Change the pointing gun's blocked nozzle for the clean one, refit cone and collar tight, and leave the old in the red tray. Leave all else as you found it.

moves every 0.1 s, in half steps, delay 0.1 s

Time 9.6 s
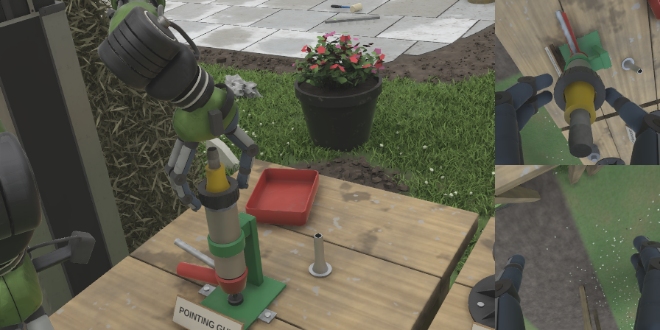C529 R439604343505600493561492422126t500425646i512574647m488574647e403519403 L477605423499600500593501536062t500541645i512462646m488462647e446538500

L500498504499644497500
L503498504499644497500t500499500
L503498504498644499500
L503498504496634498500t500495500i500505500m500505500
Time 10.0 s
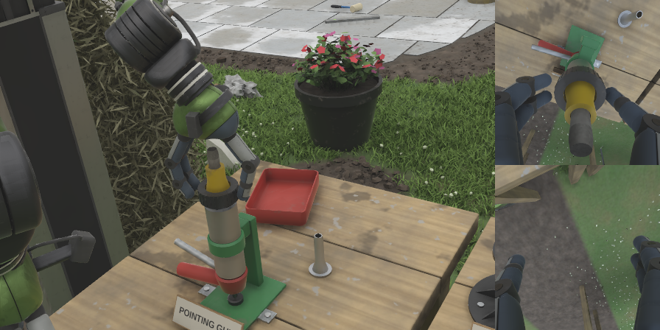C529 R439604343505600493561492422126t500425646i512574647m488574647e404519403 L477605424499600501590501456063t500541646i512461646m488461646e444544515

L504496502496614498500
Lt500495500i500505500m500505500
L501498503498508499500t500499500i500500501m500501500
L499498502500448500500t500493499i500504500m500505500
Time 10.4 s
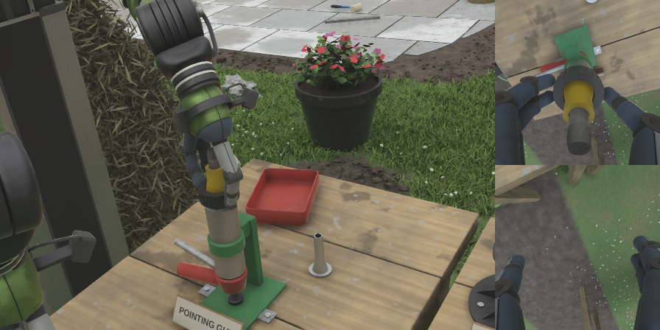C529 R439604343505600493561492422126t500425646i512574647m488574647e404519403 L477605424500600500551500414055t500538646i512466646m488466647e445547522

L498498504500400500500t500483496i500512498m500512498
L499498502500372500500t500473492i500520495m500519495
L500498504498360499500t500475493i500517496m500516496
L500498504499354497500t500479495i500514497m500513497
